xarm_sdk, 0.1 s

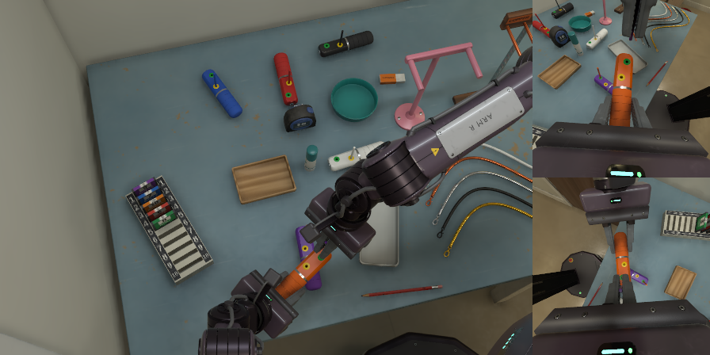R 462 -15 245, 5 30 -95, 98 -17 0, 4. L 479 57 158, -11 -69 -71, -99 16 0, 34. Base. Camera 361 283 1326, 23 -30 -93, -80 -60 0
right.set_servo_cartesian([462.3, -14.7, 244.9, -179.8, -17.5, 79.9])
right.set_gripper_position(32)
left.set_servo_cartesian([478.6, 57.5, 157.5, 179.7, -44.7, -98.8])
left.set_gripper_position(261)
base.move(0.0, 0.0, 0.0)

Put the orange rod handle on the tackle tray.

right.set_servo_cartesian([464.1, -3.6, 231.2, -179.9, -17.6, 79.9])
right.set_gripper_position(0)
left.set_servo_cartesian([478.6, 58.3, 157.5, 179.7, -44.8, -98.8])
left.set_gripper_position(0)
